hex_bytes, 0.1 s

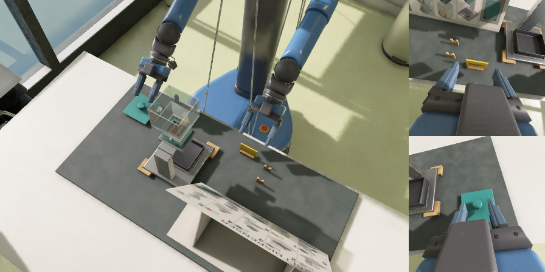R -212 996 747, -41 63 -66, -85 0 52, 50. L 158 990 582, -41 63 -66, -85 0 53, 80. Base. Camera 1806, 0 86 51, 100 0 0

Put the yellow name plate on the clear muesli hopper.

80080080080080080078D7EB7FB862800800800261800800800
